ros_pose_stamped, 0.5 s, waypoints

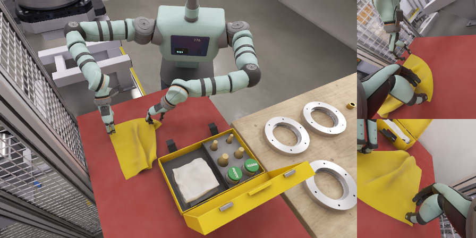R 544 -320 29, 0 0 -100, 97 24 0, 28, tips 13 19 105, 18 60 105, 3 60 105. L 494 -135 33, 0 0 -100, -31 95 0, 28, tips 13 -20 105, 18 -60 105, 3 -60 105. Base. Camera 1039 -32 792, -59 0 -81, -5 100 3
right_pose: {position: {x: 0.5437, y: -0.3199, z: 0.0293}, orientation: {x: -0.617, y: -0.787, z: -0.001, w: 0.001}}
right_gripper: {position: 0.0281}
right_thumb: {thumb_x: 0.0127, thumb_y: 0.0190, thumb_z: 0.1046}
right_index: {index_x: 0.0176, index_y: 0.0598, index_z: 0.1050}
right_middle: {middle_x: 0.0032, middle_y: 0.0597, middle_z: 0.1050}
left_pose: {position: {x: 0.4940, y: -0.1353, z: 0.0335}, orientation: {x: 0.155, y: -0.988, z: 0.001, w: 0.002}}
left_gripper: {position: 0.0275}
left_thumb: {thumb_x: 0.0125, thumb_y: -0.0195, thumb_z: 0.1045}
left_index: {index_x: 0.0178, index_y: -0.0597, index_z: 0.1054}
left_middle: {middle_x: 0.0034, middle_y: -0.0596, middle_z: 0.1051}
base: {forward: 0.0000, left: 0.0000, turn_left: 0.000}

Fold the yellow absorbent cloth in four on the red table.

right_pose: {position: {x: 0.5455, y: -0.3224, z: 0.0118}, orientation: {x: -0.617, y: -0.787, z: -0.001, w: 0.001}}
right_gripper: {position: 0.0279}
right_thumb: {thumb_x: 0.0128, thumb_y: 0.0191, thumb_z: 0.1047}
right_middle: {middle_x: 0.0032, middle_y: 0.0601, middle_z: 0.1049}
left_pose: {position: {x: 0.4958, y: -0.1382, z: 0.0139}, orientation: {x: 0.155, y: -0.988, z: 0.001, w: 0.001}}
left_gripper: {position: 0.0276}
left_thumb: {thumb_x: 0.0129, thumb_y: -0.0194, thumb_z: 0.1043}
left_index: {index_x: 0.0178, index_y: -0.0599, index_z: 0.1054}
left_middle: {middle_x: 0.0034, middle_y: -0.0596, middle_z: 0.1056}
